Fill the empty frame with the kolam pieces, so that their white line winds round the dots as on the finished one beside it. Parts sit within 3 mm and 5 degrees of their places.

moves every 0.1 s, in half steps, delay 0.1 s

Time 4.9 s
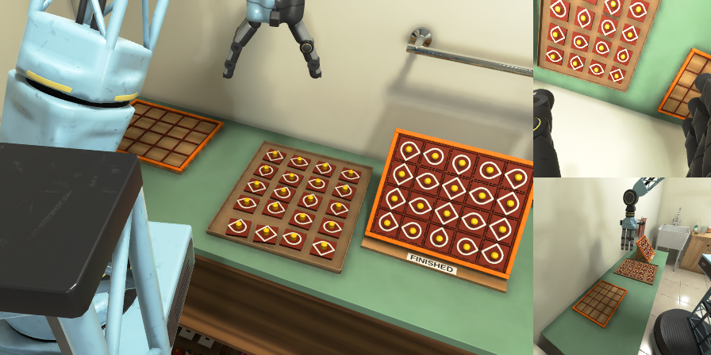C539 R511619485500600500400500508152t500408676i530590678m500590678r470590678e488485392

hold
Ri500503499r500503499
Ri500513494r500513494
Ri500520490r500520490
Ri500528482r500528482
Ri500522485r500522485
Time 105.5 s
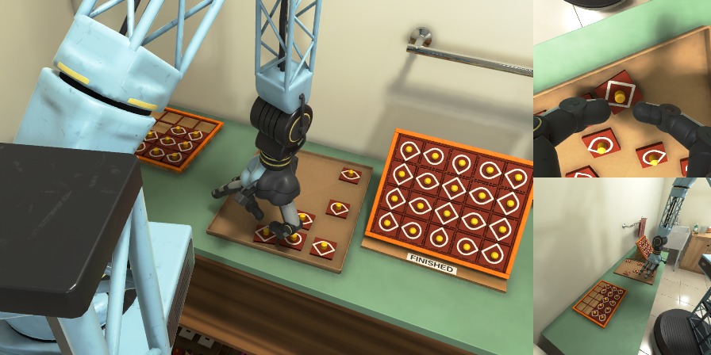C539 R510682431494600505428492569022t500476658i530625657m500522660r470625657e506500404

R501526502m500495500
R501520502t500505500m500495500
R500512500t500504500m500495500
Rm500495500
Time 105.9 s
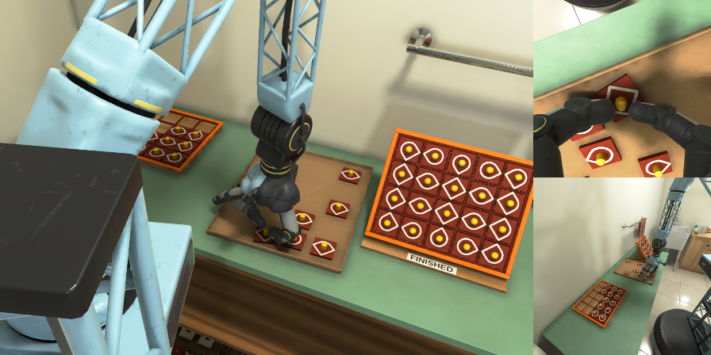C539 R510687431494600505428492569012t500481658i530625657m500516660r470625657e509504408

Rt500504500m500495500
R500500500t500504500m500495500
Rt500500499m500498499
Rt500501498i500496504m500497498r500496504
R500498500i500494505r500494505
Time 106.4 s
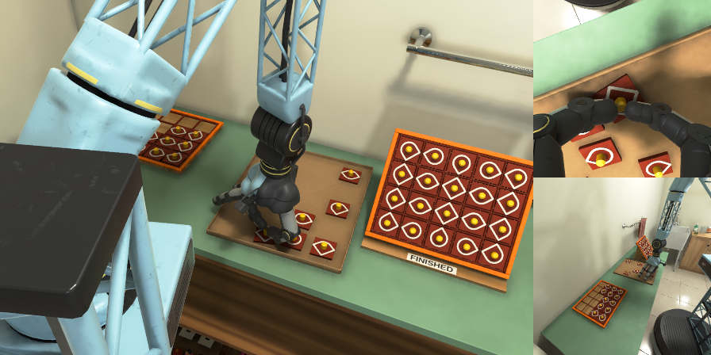C539 R510688431494600505428492569006t500483659i530625657m500513661r470625657e509505408

R500494500t500503499i500493506m500496498r500493506
R500482500t500502499i500494505r500495504
R498472501i500493505r500494504
R492468512
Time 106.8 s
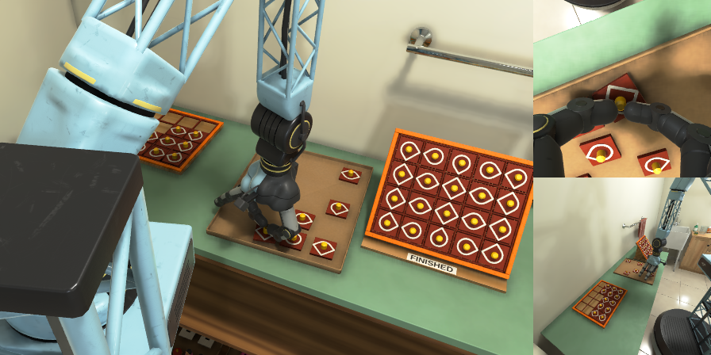C539 R510685431494600505428492569005t500483658i530617663m500512660r470618663e508503407

R481470524r500495503
R467468545500502500500i500497502r500496503
R454468564500506500500
R437478588500506500500
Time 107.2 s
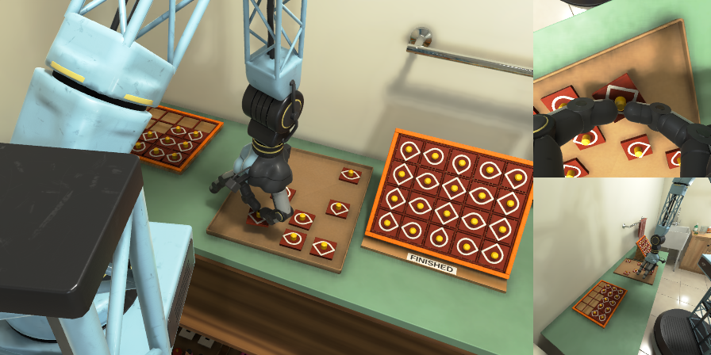C539 R505678438495600506429492570005t500483658i530612667m500512660r470612667e500498406

R423492602500506500500e443506547
R420500610500508500500e447516552
R421500609500508500500
R418500609501508502500
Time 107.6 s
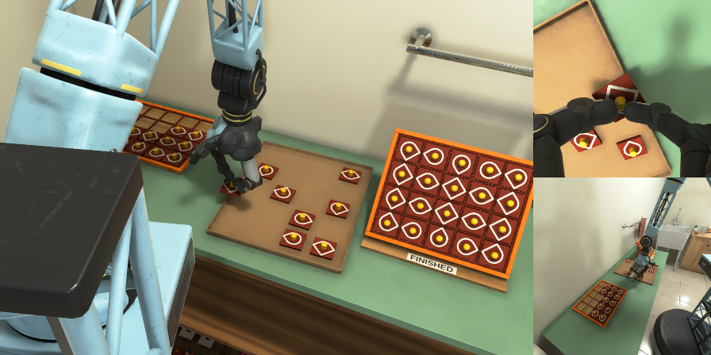C539 R489676460495600505433493574005t500483658i530611668m500512660r470611668e487498415

R418500609501506502500
R421500609501506502500
R420498610502508499500
R418500609502508499500
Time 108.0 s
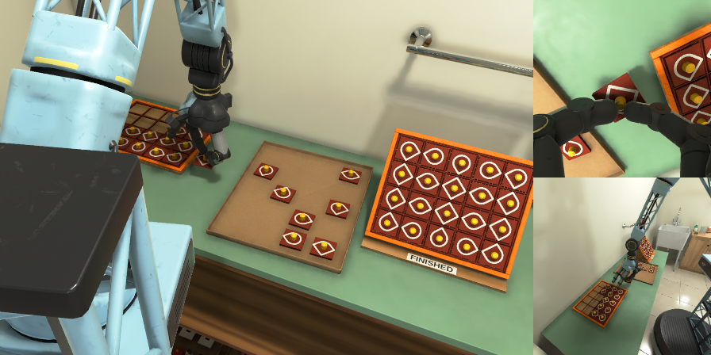C539 R471676483495600505438493578005t500483658i530611668m500512660r470611668e472503426

R420500607503508500500
R423500608501506502500
R423500608501506502500
R425504603503506500500
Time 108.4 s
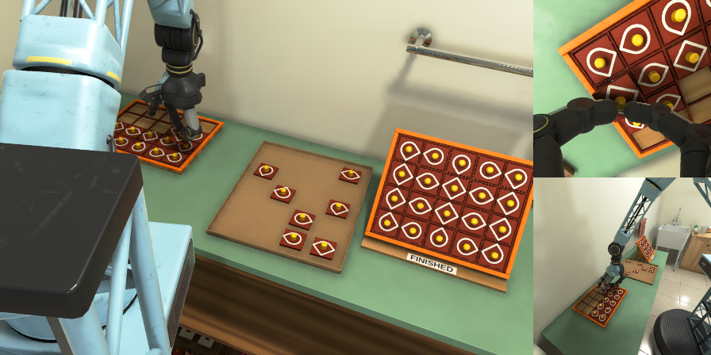C539 R454676507495600505442493581005t500483658i530611668m500512660r470610668e457511436

R431510593502506499500
R446520573502506499500e451548535
R461528553503504500500e466544531
R477526532
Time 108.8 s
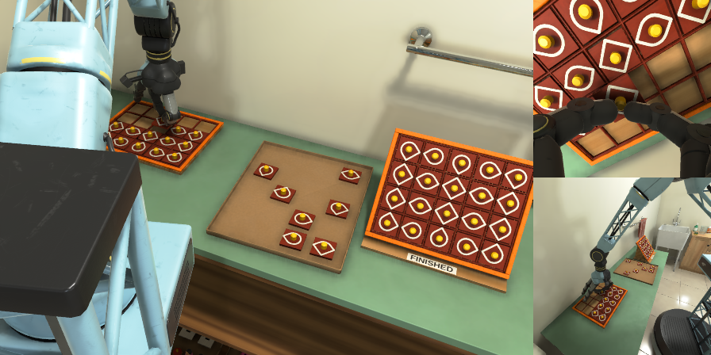C539 R440680525496600506446493584005t500483658i530611668m500512660r470611668e445522445

R490520516
R495510507
hold
hold
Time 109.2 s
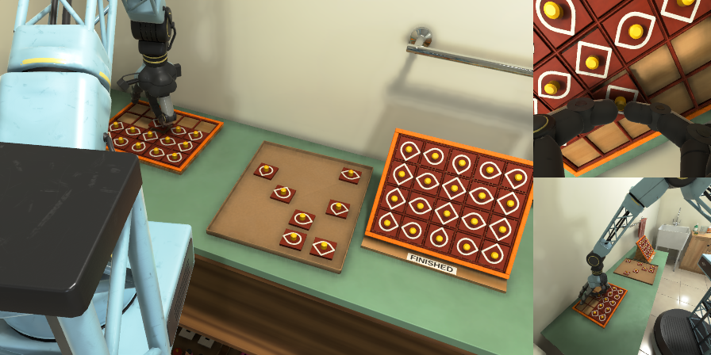C539 R437683529496600507446492584005t500483658i530611668m500512660r470611668e442527448

hold
R502504499500502500500
R502508499
R502512499
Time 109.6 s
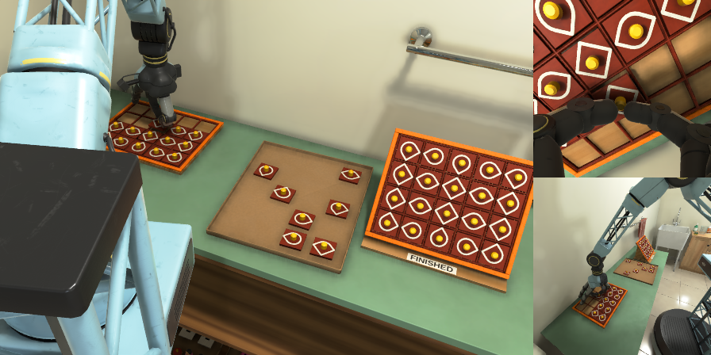C539 R438684528496600507447492584005t500483658i530611668m500512660r470611668e442527448

R503512500
R500510500
R500508500
hold
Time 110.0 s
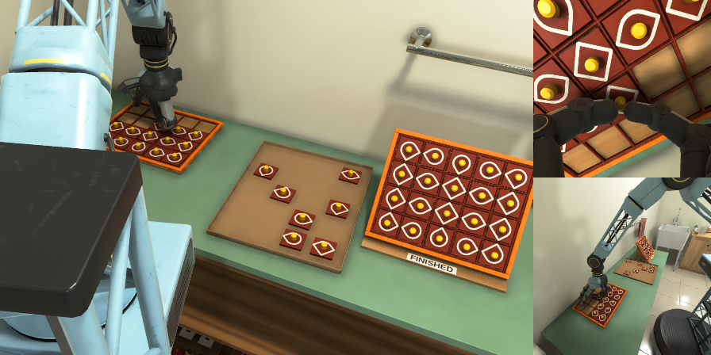C539 R438686528496600507447492584005t500483658i530611668m500512660r470611668e442529449

hold
Rm500497499
R500500500t500501500m500499500
R500498500t500499500m500501500
R500494500
R500484500t500498500m500502500
R502474499t500496500i500506496m500505500r500506496
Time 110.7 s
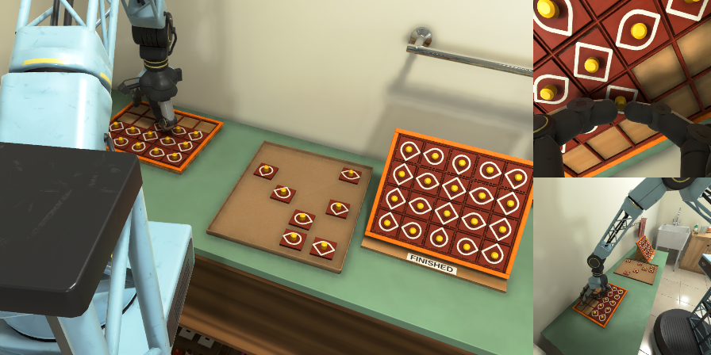C539 R438686528496600507447492584006t500483658i530611668m500513660r470611668e442528449

R513474494t500493500i500510493m500508500r500510493
R528480490i500511492m500508500r500511492
R552482481500498500500t500496500i500508493r500508493
R574480473502498499500t500499500
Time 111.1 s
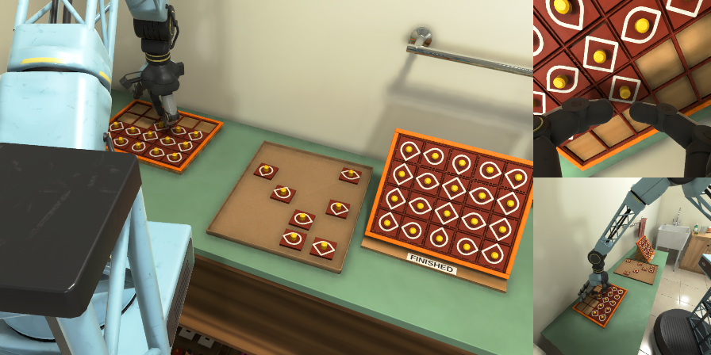C539 R441681527496600507447492584018t500477658i530620661m500519660r470620662e444525447

R599488463502498499500i500503497r500504497
R615496457502496496500i500503497r500503497
R624500452i500503497r500505496
R624500452502498496500i500503497
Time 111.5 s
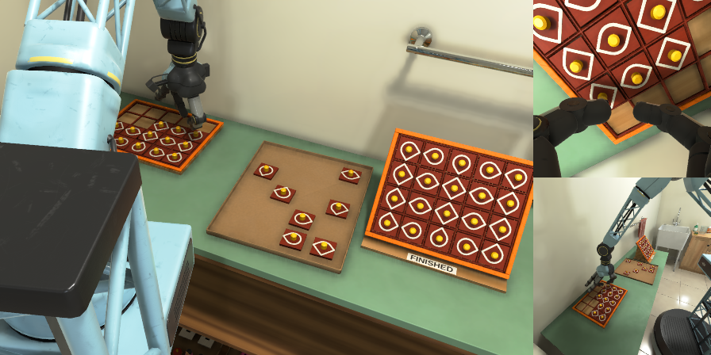C539 R461679520497600508445492583022t500476658i530620661m500522661r470622659e456519443

R625500454503498497500i500503497
R624500452503496497500i500503497
R624500452502496496500i500503497e569492474
R624500452502498496500i500503497e568494473
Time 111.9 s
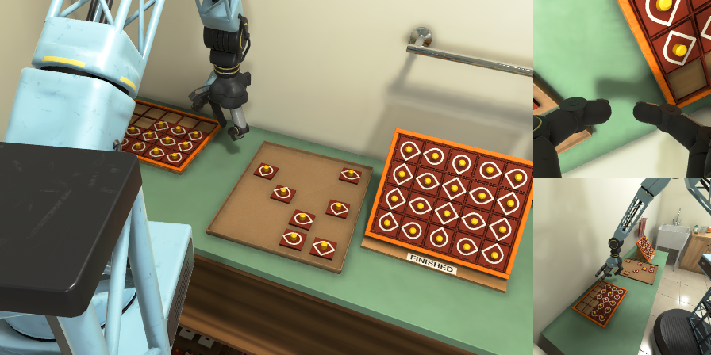C539 R487679510499599511443491581022t500476658i530618663m500522661r470625657e474515437

R624500455502498496500i500504497e574496470
R625500454e577498468
R624500452503498497500e577500465
R622500454503496497500i500505496e576502461
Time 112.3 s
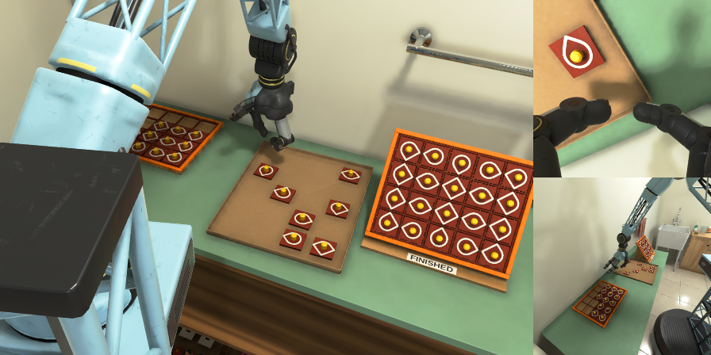C539 R515679500501599512441491580022t500476658i530618663m500522661r470625657e490514431

R624498452502496496500i500505496e577506458
R622500454502498496500i500504496e575508456
R615502457503498497500e571512460
R605506460503498497500i500503497e563514464
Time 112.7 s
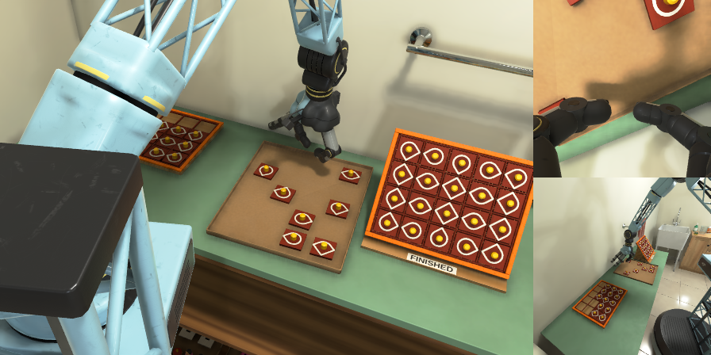C539 R541679491503599514439491578022t500476658i530623659m500522661r470625657e507516422

R584512467503498497500i500503497
R562514475
R537512485
R521508493500500497500
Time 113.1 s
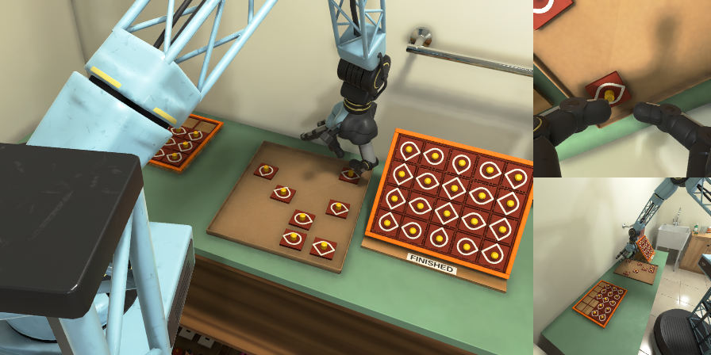C539 R560681483504599516437490577022t500476658i530621660m500522661r470625657e520519415

R507506499i500503497
hold
R500500500
Ri500503497
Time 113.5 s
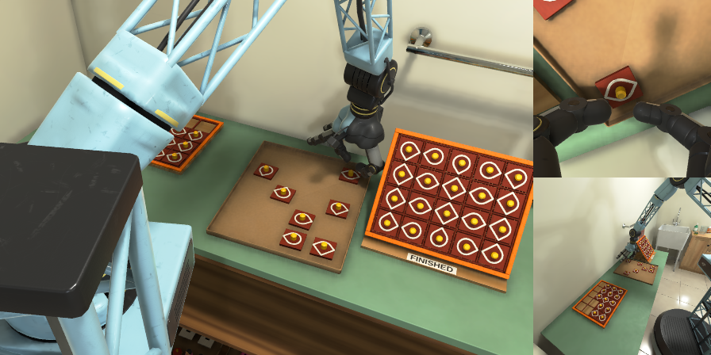C539 R563682483505599516437491577022t500476658i530620662m500522661r470625657e521521415

R499502498t500502500i500505495m500498500
R497512500t500505500m500494500
R497522500
R498526501t500504500m500494500
R498522501t500503500m500494500
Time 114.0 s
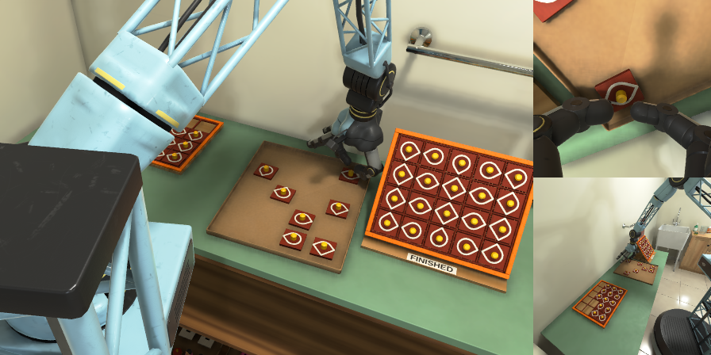C539 R563685483505599516437491577015t500480658i530619662m500518661r470625657e522522416

R498512501t500503500m500494500
R500506500t500504500m500494500
Rt500504500m500499500
Rt500500499m500498498r500499500
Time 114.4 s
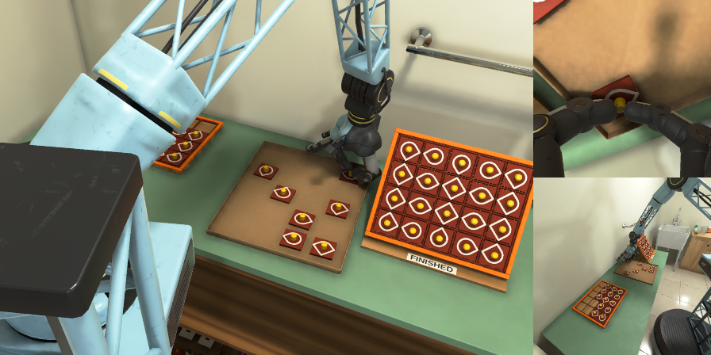C539 R562688483505599516437491577006t500483658i530619662m500512661r470625657e522524417

Rt500500498i500503497m500496497r500495504
Ri500501499r500493506
R499498498t500501499i500499500m500495498
R499492498m500496499r500494505
R500482500i500501499r500493505
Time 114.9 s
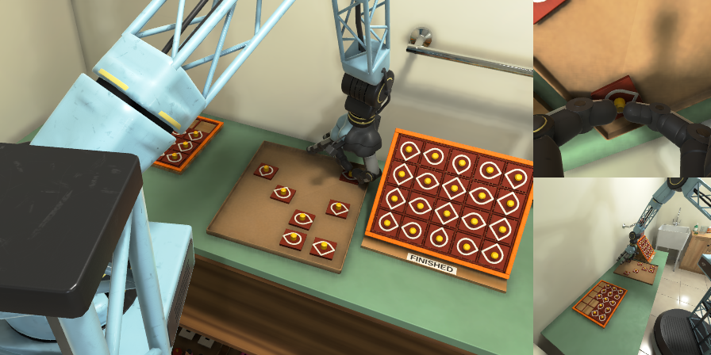C539 R562688483505599516437491577006t500482657i530616664m500511660r470619662e522524417

R498472501
R487468506r500495503
R472468510
R448466519
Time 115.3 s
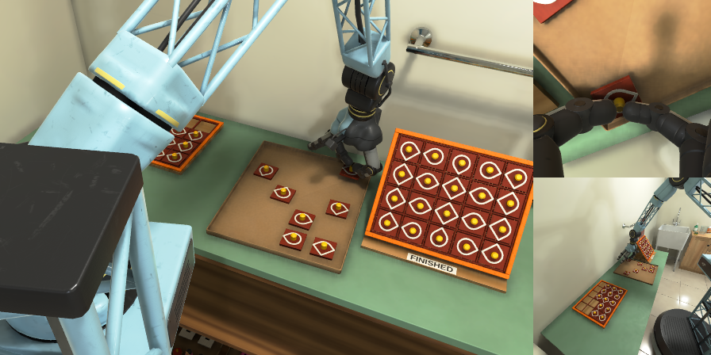C539 R561683483505599516437490577005t500482658i530613667m500511660r470612666e520520416

R429466527
R403476536
R383492544
R376500548498502501500
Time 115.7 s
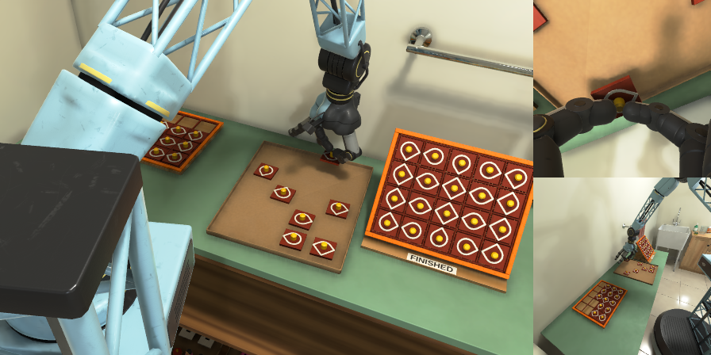C539 R546676489505599516437490577005t500482658i530613667m500511660r470610667e509514419

R376502548
R378500546
R378500546
R376498545
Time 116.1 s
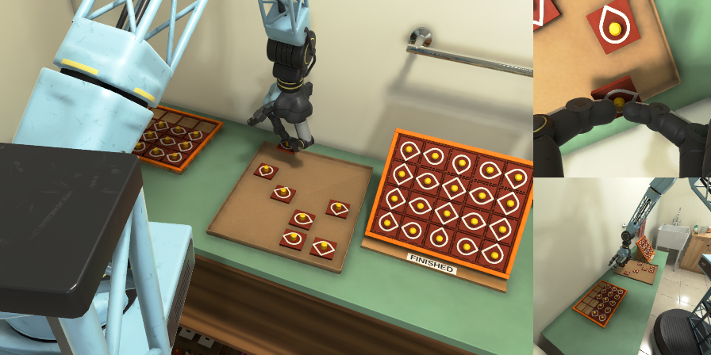C539 R520676499505599516438491578005t500482658i530613667m500511660r470611667e492512428

R376500545e404500535
R378500546
R376500548
R378500546
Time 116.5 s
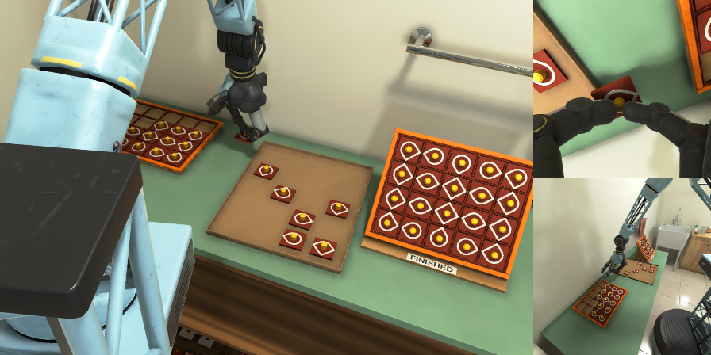C539 R493676508505599516438491578005t500482658i530613667m500511660r470611667e472512435

R378498546
R376500548
R376500545502502499500
R376500545
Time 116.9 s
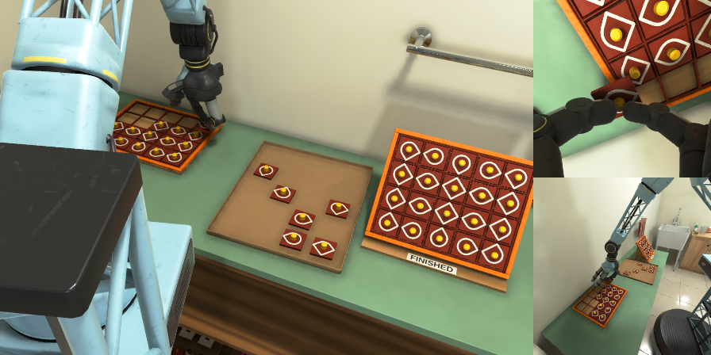C539 R466676518505599515438491578005t500482658i530613667m500511660r470611667e453515440

R378500546
R386506544
R395512540
R416520530501500502500
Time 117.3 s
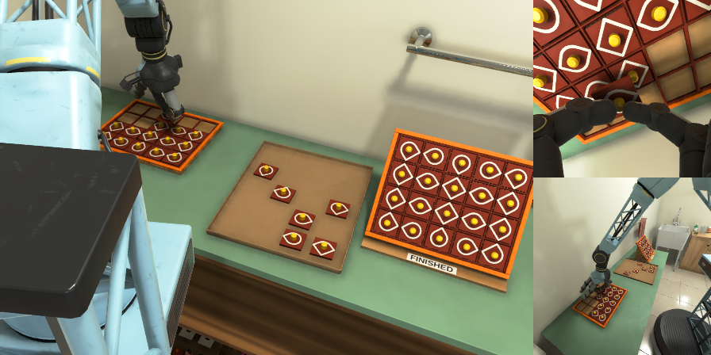C539 R440677528506599516439491578005t500482658i530613667m500511660r470611667e434520443

R440528521e457534514
R466526515
R479518509
R491508502
